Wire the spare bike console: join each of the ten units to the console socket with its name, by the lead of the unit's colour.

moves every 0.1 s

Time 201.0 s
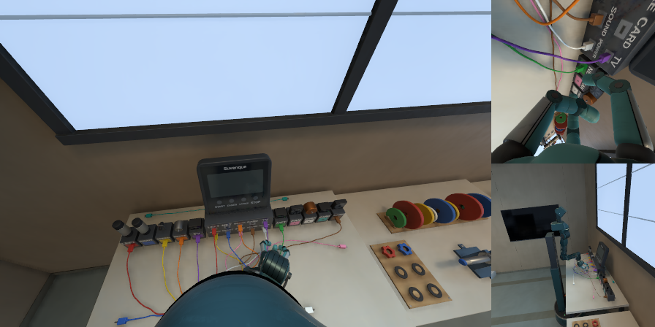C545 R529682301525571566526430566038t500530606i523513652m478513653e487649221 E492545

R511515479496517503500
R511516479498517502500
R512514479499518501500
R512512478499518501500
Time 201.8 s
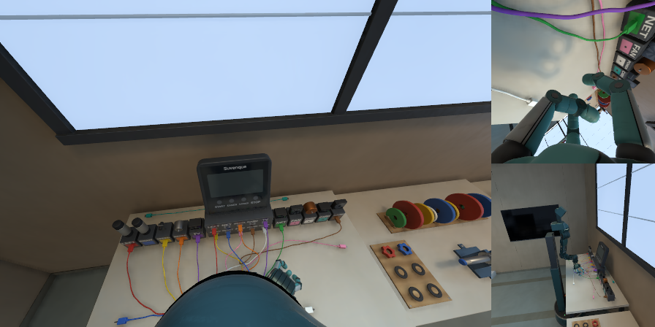C545 R541691281550576542560435547038t500530606i523513652m478513653e478646218 E492545

R515501476499518501500
R514502476499518501500
R515504477498518501500
R515506477498518501500
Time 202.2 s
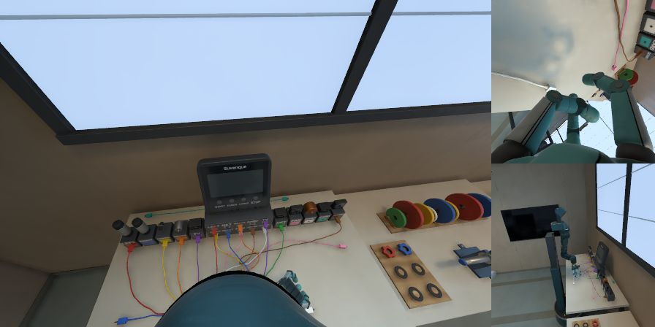C545 R547692270558577526571437530038t500530607i523513652m478513653e474646221 E492545

R516507478499518501500
R515508478499518501500
R515508478499516501500
R514507479499514501500
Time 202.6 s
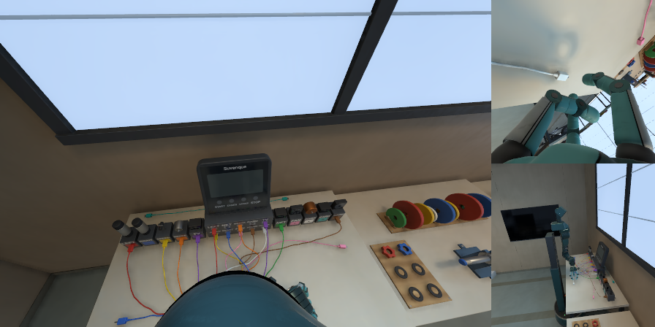C545 R554696260561579511578438512038t500530606i523513652m478513653e473647226 E492545

R508504487499509501500
hold
R500500500
R500500500
R500502500
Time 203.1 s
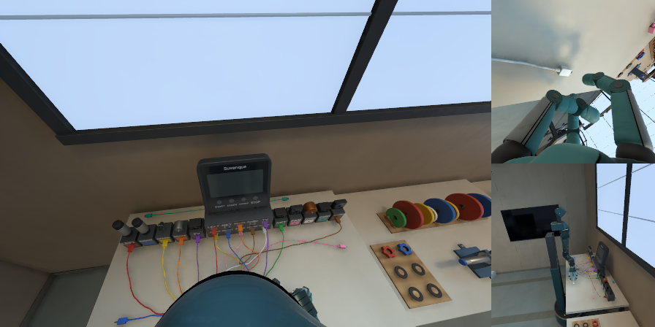C545 R555697257561579507579439508038t500530606i523513652m478513653e474647228 E492545

R501511499
R501520498500500499500
R501523498
R500522499
